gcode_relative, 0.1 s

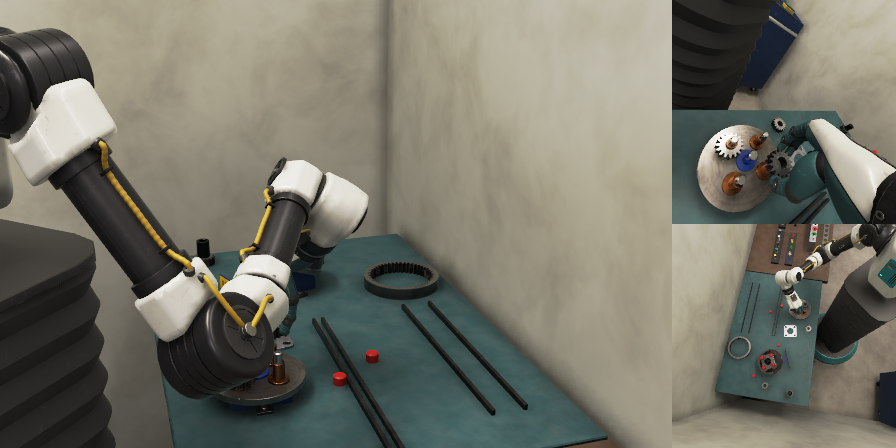R 349 -245 945, 0 2 -100, 4 100 2, 35, tips 15 22 124, 24 72 125, 6 72 125, -10 42 56, -22 41 51. Base. Camera -608 -856 1491, 84 44 -33, 46 -89 -1

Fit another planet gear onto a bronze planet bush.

G91 G1 X-0.1 Y0.2 Z-4.5 A0.0 B0.0 C0.0 S20.4
